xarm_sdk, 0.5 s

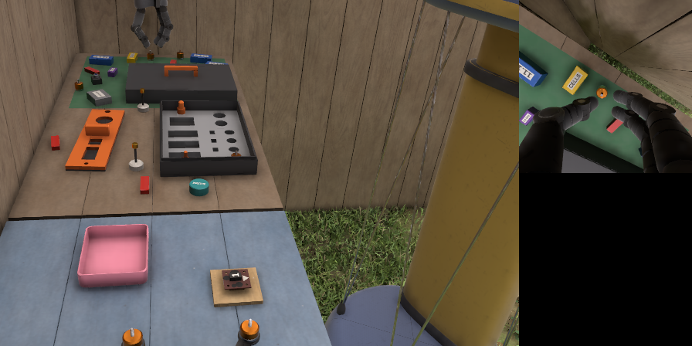R 424 -1018 868, -1 1 -100, -99 -12 1, 23, tips 0 -24 177, 15 22 178, -15 22 178. Base. Camera 1038 614 1412, -48 -71 -52, -85 52 7
arm.set_servo_cartesian([424.2, -1018.2, 868.5, 179.6, 0.6, -83.1])
arm.set_gripper_position(130)
arm.move_thumb(0.0, -23.7, 176.6)
arm.move_index(15.2, 22.3, 177.8)
arm.move_middle(-15.2, 21.7, 178.3)
base.move(0.0, 0.0, 0.0)

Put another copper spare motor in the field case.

arm.set_servo_cartesian([423.1, -1017.7, 857.7, 179.6, 0.0, -82.9])
arm.move_thumb(0.0, -24.0, 176.8)
arm.move_index(15.2, 23.0, 178.7)
arm.move_middle(-15.2, 21.6, 178.2)
